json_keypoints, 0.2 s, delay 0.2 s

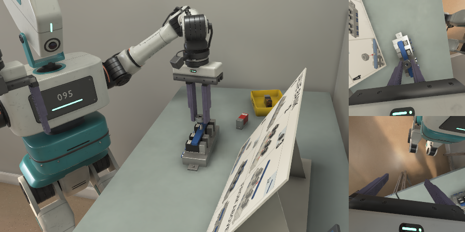R 340 -190 193, 0 0 -100, 0 100 0, 128. L 472 264 105, 0 0 -100, -93 -36 0, 28. Base. Camera 1043 -260 532, -70 53 -47, 64 76 -9
{"right": {"points": [340.0, -190.2, 313.3, 340.0, -264.1, 193.2, 340.0, -116.1, 193.3]}, "left": {"points": [471.0, 263.8, 225.2, 449.0, 255.4, 105.1, 494.2, 272.6, 105.3]}, "base": [0.0, 0.0, 0.000]}

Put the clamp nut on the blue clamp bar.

{"right": {"points": [340.1, -190.0, 313.2, 340.1, -264.0, 193.2, 340.1, -116.0, 193.3]}, "left": {"points": [471.5, 265.1, 208.9, 454.2, 258.2, 88.8, 490.1, 271.9, 89.0]}, "base": [-0.1, 0.0, 0.000]}
